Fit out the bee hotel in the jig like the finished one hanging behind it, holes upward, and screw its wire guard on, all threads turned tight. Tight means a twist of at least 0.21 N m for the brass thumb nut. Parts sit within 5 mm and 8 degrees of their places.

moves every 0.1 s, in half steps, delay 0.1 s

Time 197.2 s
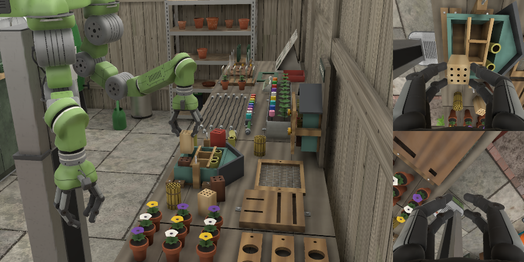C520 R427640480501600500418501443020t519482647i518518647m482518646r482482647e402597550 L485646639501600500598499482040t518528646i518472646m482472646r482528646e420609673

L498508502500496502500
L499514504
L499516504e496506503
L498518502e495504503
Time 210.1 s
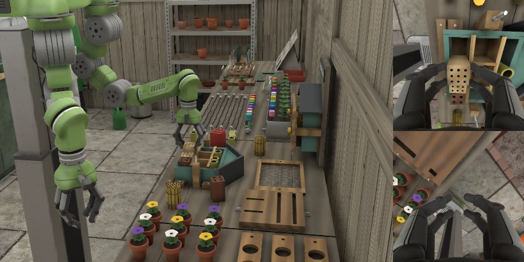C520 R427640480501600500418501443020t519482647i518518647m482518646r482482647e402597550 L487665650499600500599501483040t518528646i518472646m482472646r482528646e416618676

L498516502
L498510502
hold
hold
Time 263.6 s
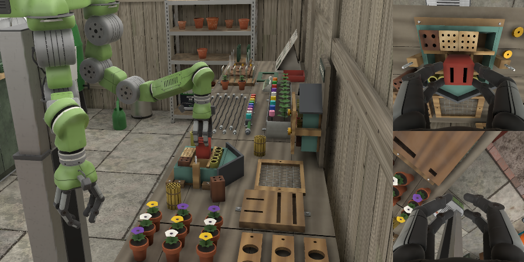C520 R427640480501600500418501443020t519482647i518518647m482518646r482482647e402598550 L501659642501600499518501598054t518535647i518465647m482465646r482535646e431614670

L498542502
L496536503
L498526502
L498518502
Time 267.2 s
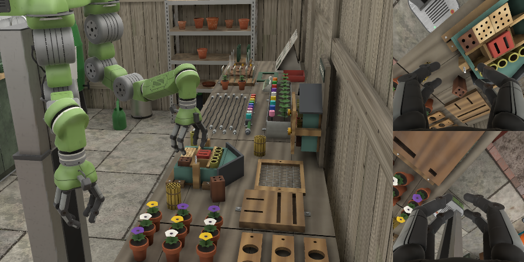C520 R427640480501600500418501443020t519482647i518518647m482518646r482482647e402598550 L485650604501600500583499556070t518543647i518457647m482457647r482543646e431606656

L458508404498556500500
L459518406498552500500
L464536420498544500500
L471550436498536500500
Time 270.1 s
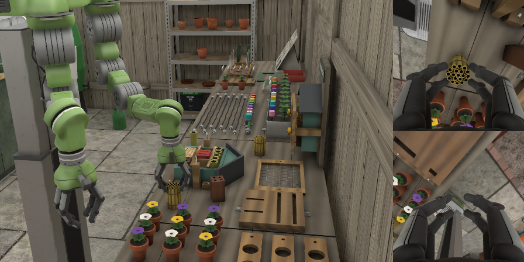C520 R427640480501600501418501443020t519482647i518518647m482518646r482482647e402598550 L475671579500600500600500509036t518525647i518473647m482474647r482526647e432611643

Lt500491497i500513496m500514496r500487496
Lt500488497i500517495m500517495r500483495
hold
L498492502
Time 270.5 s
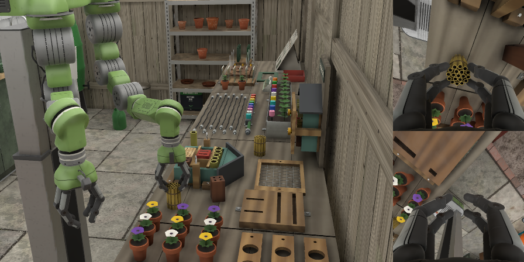C520 R427640480501600501418501443020t519482647i518518647m482518646r482482647e402598550 L475671579500600500600500509032t519523646i518475646m482476646r482524646e432611643

L498480502
L498458502500502500500
L498432502500504500500
L499412504500506500500
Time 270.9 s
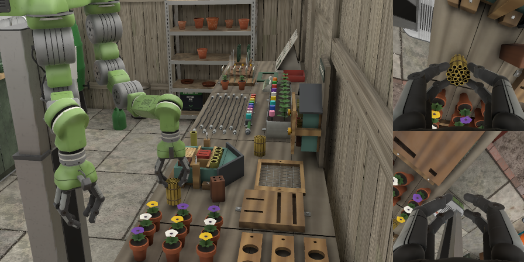C520 R427640480501600501418501443020t519482647i518518647m482518646r482482647e402598550 L475663579500600500600500507032t519523646i518475646m482476646r482524646e432608643

L499402506500506500500
L503400516500508500500
L512402528502510500500
L520414549502510502500
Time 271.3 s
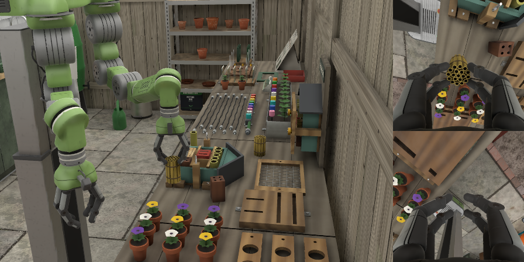C520 R427640480501600501418501443020t519482647i518518647m482518646r482482647e402598550 L477639583501600500600499500032t519523646i518475646m482476646r482524646e433598644

L530430567500510502500
L537452582500510500500
L540470590502510500500
L544488595502510500500e505500538
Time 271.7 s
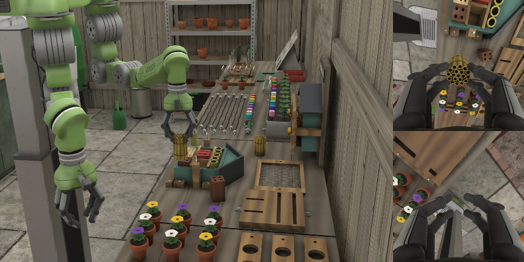C520 R427640480501600501418501443020t519482647i518518647m482518646r482482647e402598550 L485630600501600499600499493032t519523646i518475646m482476646r482524646e433592652

Re500496500 L544500595502512502500e507516537
L543512593502510502500e505518536
Re500496500 L543524591502508500500e505520534
L536542580502508500500
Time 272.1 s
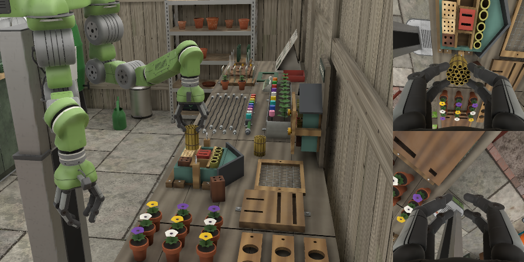C520 R427640480501600501418501443020t519482647i518518647m482518646r482482647e402597550 L494633617500600499599500487032t519523646i518475646m482476646r482524646e434596660

L526558560502508500500
L516558540
L506546521
L502526508500502498500
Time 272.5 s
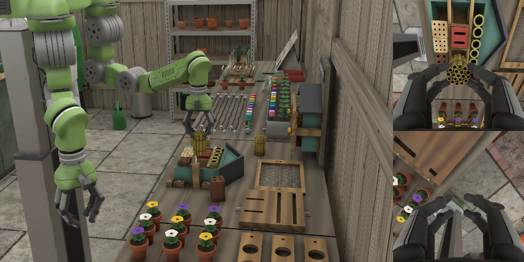C520 R427640480501600501418501443020t519482647i518518647m482518646r482482647e402597550 L498644626500600500599500483032t519523646i518475646m482476646r482524646e434603664

L498510502
hold
hold
L499500504
L499504504498500500500
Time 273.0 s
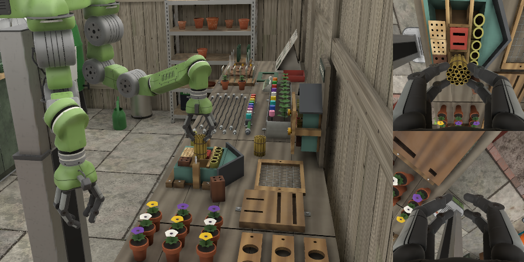C520 R427640480501600501418501443020t519482647i518518647m482518646r482482647e402597550 L498646626501600500598499482032t519523646i518475646m482476646r482524646e434604664

L499510504
L499516504498500500500
L498520502
L498522502
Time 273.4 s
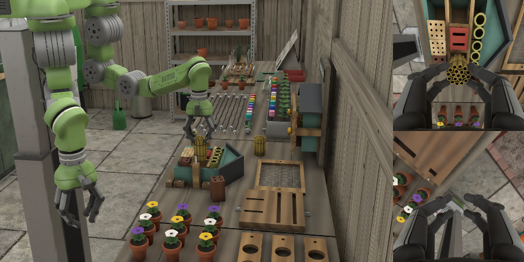C520 R427640480501600501418501443020t519482647i518518647m482518646r482482647e402597550 L498649627500600499598500482032t519523646i518475646m482476646r482524646e433607665

L498526502
L498530502
L498536502e496510503
Re500496500 L498540502e496514503
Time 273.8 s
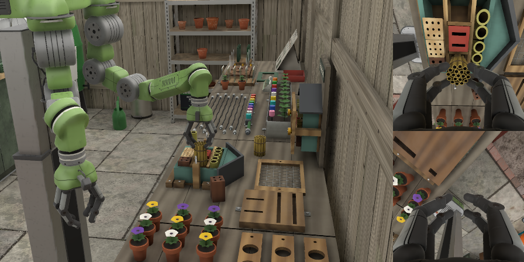C520 R427640480501600501418501443020t519482647i518518647m482518646r482482647e402597550 L498656626500600499598500482032t519523646i518475646m482476646r482524646e433609665

L496540503
L498536502
L498530502
L498526502
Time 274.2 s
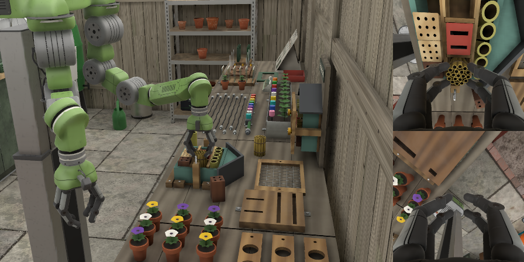C520 R427640480501600500418501443020t519482647i518518647m482518646r482482647e402597551 L498664627500600499598500482032t519523646i518475646m482476646r482524646e432613665

L498516502
L498510502
hold
hold
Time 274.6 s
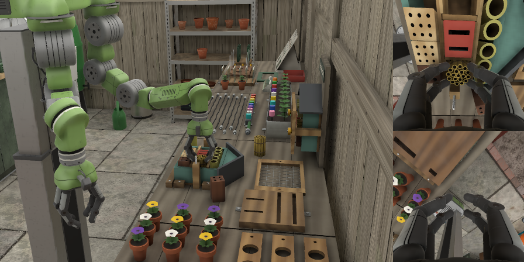C520 R427640480501600500418501443020t519482647i518518647m482518646r482482647e402597551 L498667626500600499598500482032t519523646i518475646m482476646r482524646e432615666

hold
Lt500495499i501508498m501508498r500492498
Lt500501500i500501500m500501500r500499500
L498498502i500499500m500499500r500501500
Lt500501500i500498500m500498500r500501500
Lt500501500i500498500m500498500r500502500
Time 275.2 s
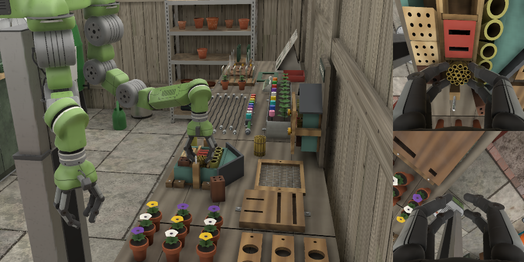C520 R427640480501600500418501443020t519482647i518518647m482518646r482482647e402597551 L498667626500600499598500482036t519525646i518474646m482475646r482526646e432615666

Lt500502500i500498500m500498500
hold
Lt500502500r500501500
Lm500499500r500501500
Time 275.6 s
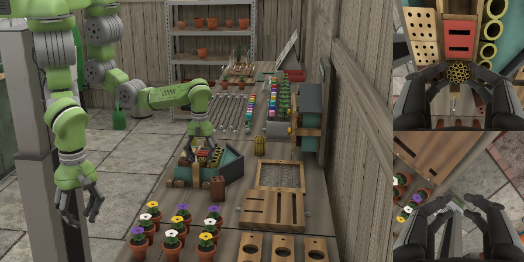C520 R427640480501600501418501443020t519482647i518518647m482518646r482482647e402597551 L498667626500600499598500482041t519528647i518472646m482472647r482528646e432615666

Lr500501500
Lm500499500r500501500
Lr500501500
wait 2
L498486502
L500472500
L503450493500496500500
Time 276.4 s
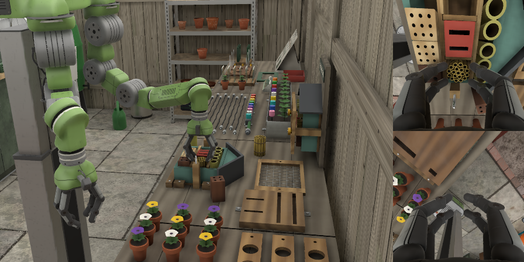C520 R427640480501600500418501443020t519482647i518518647m482518646r482482647e402597551 L498664626500600499598500482041t519528647i518472646m482471647r482529646e432613665

L507432482500492500500
L516434458500486500500
L525450434500482502500
L532470416502480502500
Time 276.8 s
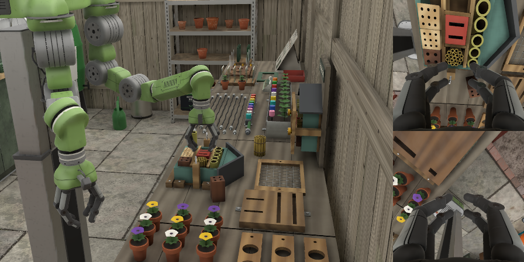C520 R427640480501600500418501443020t519482647i518518647m482518646r482482647e402597551 L502652617500600499600500492041t519528647i518472646m482471647r482529646e439607659

L535488409502478500500
L535506411500478498500
L535520418498478498500
L527538431498482498500
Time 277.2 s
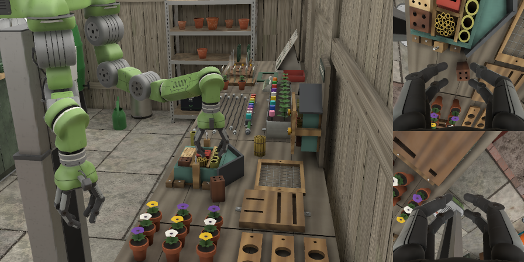C520 R427640480501600500418501443020t519482647i518518647m482518646r482482647e402597551 L510653598499600500600501508041t519528647i518472646m482471647r482529646e450602645

L517552452498486498500
L507548476498490498500
L501534494497494496500
L498518500
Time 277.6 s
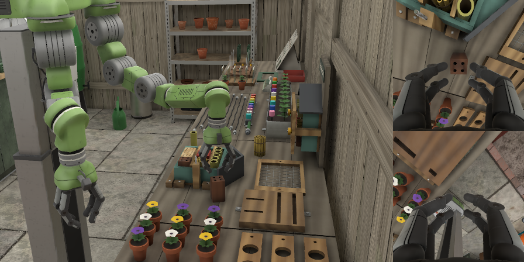C520 R427640480501600500418501443020t519482647i518518647m482518646r482482647e402597551 L513662591500600500599500516041t519528647i518472646m482471647r482529646e453604641

L498506502
hold
L498500502500500500500
hold
Lt500503500i500497500m500497500r500503500
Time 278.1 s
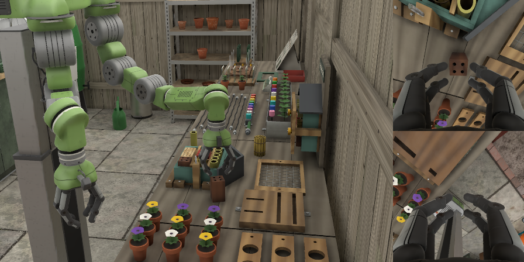C520 R427640480501600501418501443020t519482647i518518647m482518646r482482647e402597551 L513663591500600500599500516041t519528647i518472646m482471647r482529646e453604641

L499504504t500509500i500491500m500492500r500508500
L499510504m500492500r500508500
L498514502
L498514500
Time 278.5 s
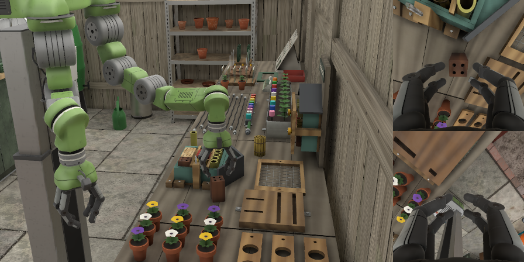C520 R427640480501600500418501443020t519482647i518518647m482518646r482482647e402597551 L513665591500600500599500516056t519536647i518464646m482464647r482536646e453605641

L498514502
L498516502
L498516502
L496516503
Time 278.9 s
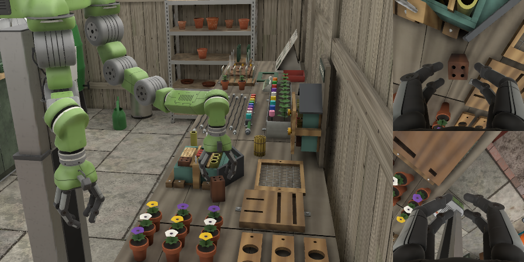C520 R427640480501600501418501443020t519482647i518518647m482518646r482482647e402597551 L513669590500600500599500516058t519537647i518463646m482463647r482537646e453606641

L497514505
L498510502
L498506502
hold
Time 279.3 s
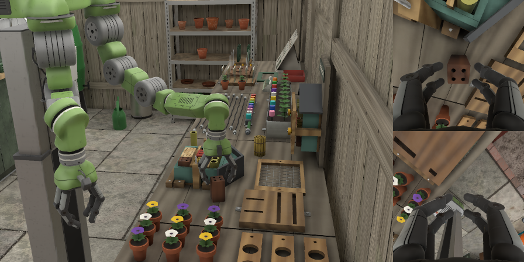C520 R427640480501600500418501443020t519482647i518518647m482518646r482482647e402597551 L513671591500600500599500516058t519537647i518463646m482463647r482537646e453607641

hold
hold
Lt499494500i500505500m500506500r500495500
Lt499489500i500511500m500511500r500489500
Lt500488500i500512500m500512500r500488500
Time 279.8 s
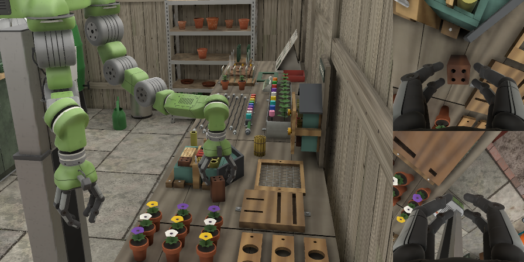C520 R427640480501600500418501443020t519482647i518518647m482518646r482482647e402597551 L513671591500600500599500516048t518531647i518467646m482468647r482533647e453607641

Lt500498500i500503500m500503500r500497500
Lt500496498i500507498m500508498r500493498
Lt500491497i500514496m500514496r500487496
Lt500488496i500516495m500517495r500484495
Lt500489497i500515496
L498490502r500485496
L498478502
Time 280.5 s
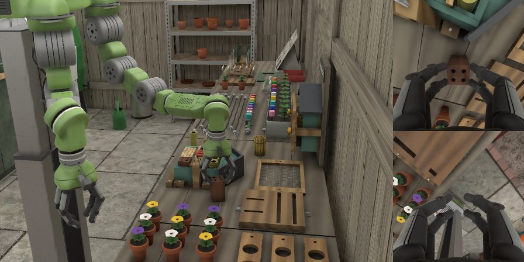C520 R427640480501600501418501443020t519482647i518518647m482518646r482482647e402597551 L513671591500600500599500516040t518528646i518472646m482472646r482528646e453607641

L498456502500502500500
L497430505500504500500
L496410509500506500500
Re502502498 L493402518500508500500e501458504
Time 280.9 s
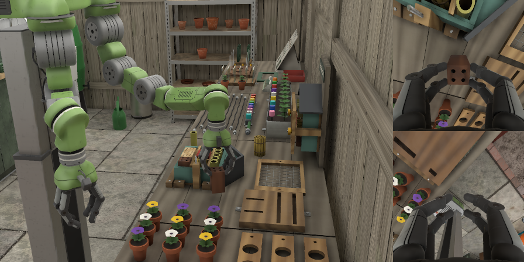C520 R427640480501600501418501443020t519482647i518518647m482518646r482482647e402597551 L512655592501600500599499513040t518528646i518472646m482472646r482528646e453603641

L489406535500510502500
L480414555500510502500
L474436573502510500500
L471454587502512500500
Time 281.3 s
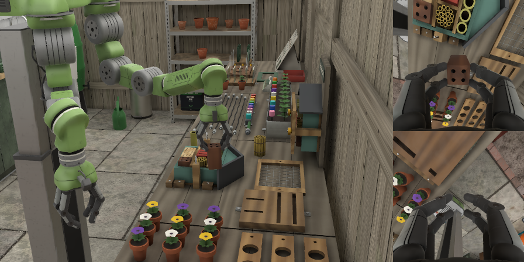C520 R427640480501600501418501443020t519482647i518518647m482518646r482482647e402597551 L509640601501600499600499506040t518528646i518472646m482472646r482528646e449597648

L466474596502512502500
L467488600500512502500
L467496602500512502500
L465500603502512502500
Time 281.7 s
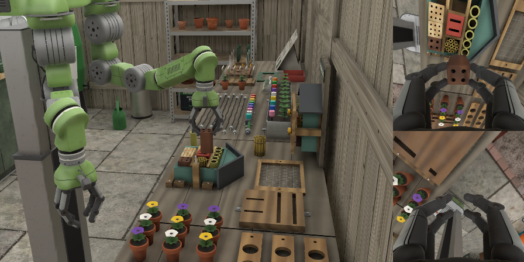C520 R427640480501600501418501443020t519482647i518518647m482518646r482482647e402597550 L501636625501600499600499496040t518528646i518472646m482472646r482528646e439598661

L465502601502512502500e455510550
L465502601502512502500e454516546
L467504600502510502500e453514542
L467508602502510502500e451512538
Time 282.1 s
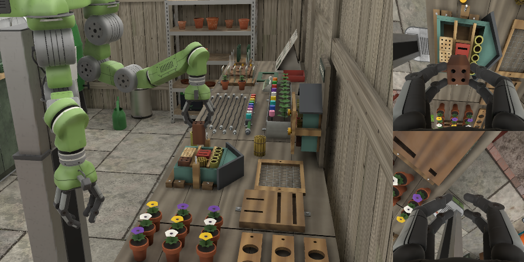C520 R427640480501600500418501443020t519482647i518518647m482518646r482482647e402597550 L494637645501600499599499488040t518528646i518472646m482472646r482528646e428601671

Re500500500 L468520596502510502500e453518532
L470534586502508502500
L478538564
L487536535502502502500
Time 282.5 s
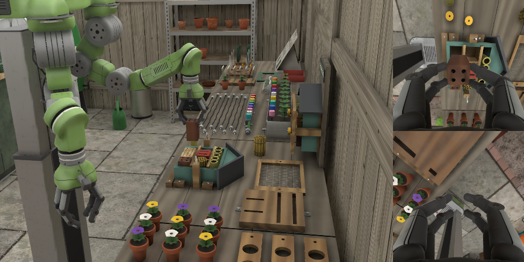C520 R427640480501600501418501443020t519482647i518518647m482518646r482482647e402597550 L489643660501600499599499484040t518528646i518472646m482472646r482528646e419606677

L495524515
hold
L498500502
hold
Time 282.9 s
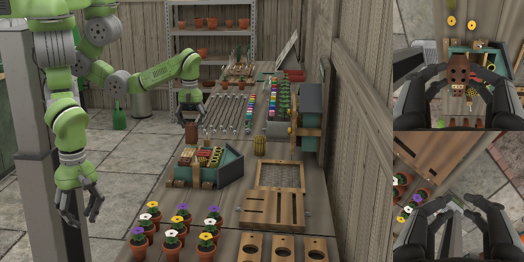C520 R427640480501600501418501443020t519482647i518518647m482518646r482482647e402597550 L489646662500600500599500483040t518528646i518472646m482472646r482528646e418608677

hold
L498502502498502500500
L501506504496504501500
L501510504
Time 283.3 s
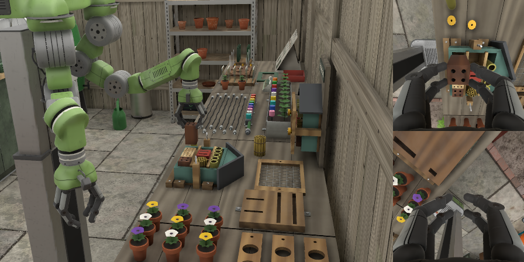C520 R427640480501600500418501443020t519482647i518518647m482518646r482482647e402597550 L489647662500600499598500481040t518528646i518472646m482472646r482528646e418608677

L498514502
L498518502
L496522503
L498526502e494506501
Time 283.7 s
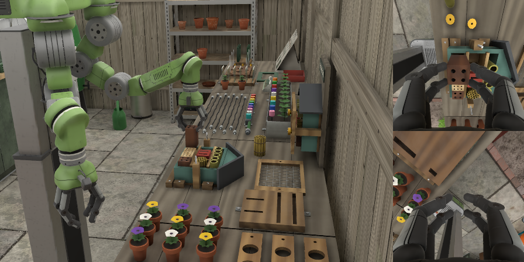C520 R427640480501600501418501443020t519482647i518518647m482518646r482482647e402597550 L489651662500600499598500481040t518528646i518472646m482472646r482528646e417611677

L498530502
L498538502
L498542502
L498544502
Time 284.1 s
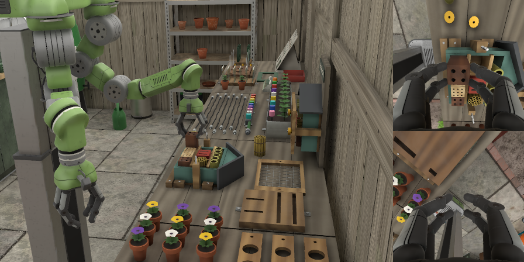C520 R427640480501600500418501443020t519482647i518518647m482518646r482482647e402597550 L489659662499600499598500481040t518528646i518472646m482472646r482528646e416614678

L498542502
L498536502
L498526502
L498518502
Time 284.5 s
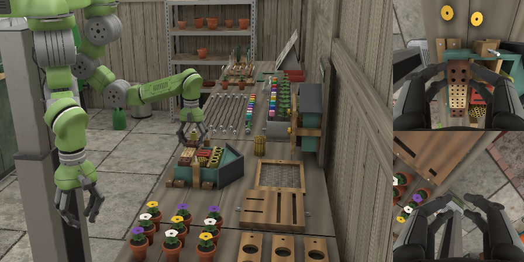C520 R427640480501600500418501443020t519482647i518518647m482518646r482482647e402597550 L489667662500600499598500481040t518528646i518472646m482472646r482528646e415618678

L496510503
L496504503
hold
hold
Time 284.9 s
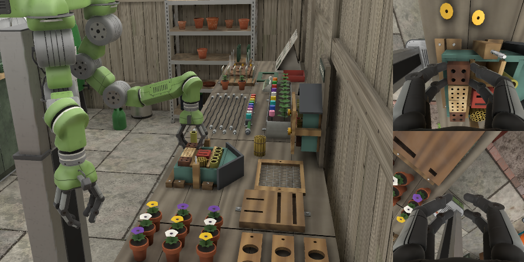C520 R427640480501600501418501443020t519482647i518518647m482518646r482482647e402597550 L489669662500600499598500481040t518528646i518472646m482472646r482528646e415619678

Lt500492499i500511498m500512497r500489498
Lt500497499i500504499m500504499r500496499
Lt500501500i500499500m500499500r500501500
Li500499500m500499500r500501500
Lt500502500i500498500m500498500r500501500
Lt500502500i500498500m500498500r500502500
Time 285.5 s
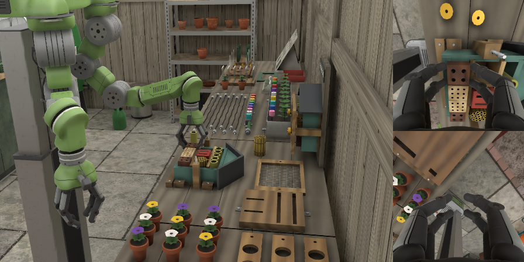C520 R427640480501600500418501443020t519482647i518518647m482518646r482482647e402597550 L489669662500600499598500481044t518530646i518470646m482470646r482530646e415619678

Lt500506500i500494500m500494500r500506500
Lt500506500m500494500r500506500
hold
hold
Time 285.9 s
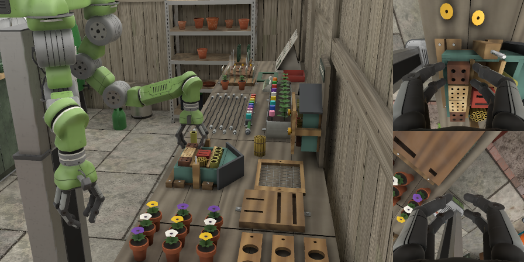C520 R427640480501600500418501443020t519482647i518518647m482518646r482482647e402597550 L489668662500600499598500481055t518535646i518465646m482465646r482535646e415619678

hold
Lr500501500
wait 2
L498484502
L498466502
L501440504
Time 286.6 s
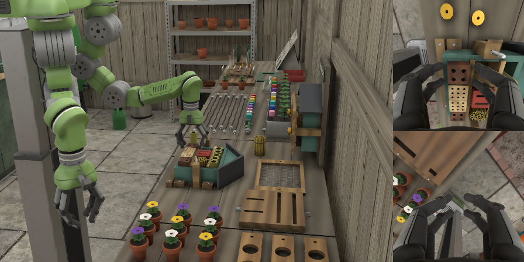C520 R427640480501600500418501443020t519482647i518518647m482518646r482482647e402597550 L489666662500600499598500481056t518536646i518464646m482464646r482536646e415617678

L503416505
L506402509
L516402517
L536424538
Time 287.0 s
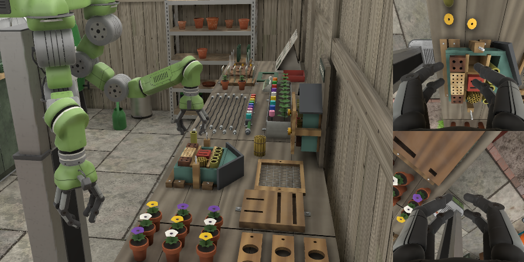C520 R427640480501600501418501443020t519482647i518518647m482518646r482482647e402597550 L491646664500600499598500481056t518536646i518464646m482464646r482536646e419607677

L555452560e556468503
Re500498500 L555478581e555492511
L544494595
L519500604
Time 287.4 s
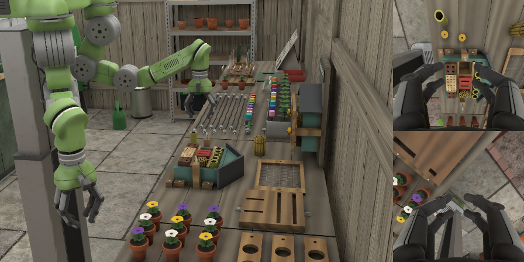C520 R427640480501600500418501443020t519482647i518518647m482518646r482482647e402597550 L502639679499600498598500481056t518536646i518464646m482464646r482536646e430602680

L495500609
L476500607
Re500498500 L466500607e488504523
L464500603504500499500e486504521
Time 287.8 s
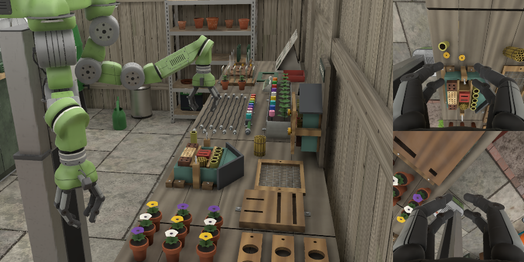C520 R427640480501600500418501443020t519482647i518518647m482518646r482482647e402597551 L500640699500600498598500481056t518536646i518464646m482464646r482536646e429602685

L464500603e488500521
Re500498500 L461500602e495504524
L459500602
L459500602
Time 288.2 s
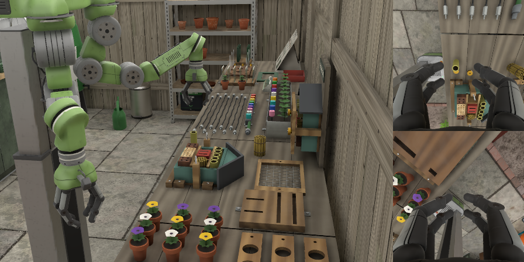C520 R427640480501600501418501443020t519482647i518518647m482518646r482482647e402596550 L492640721500600499598500481056t518536646i518464646m482464646r482536646e427602690

L459500600
L457500602
L459500600
L460500598
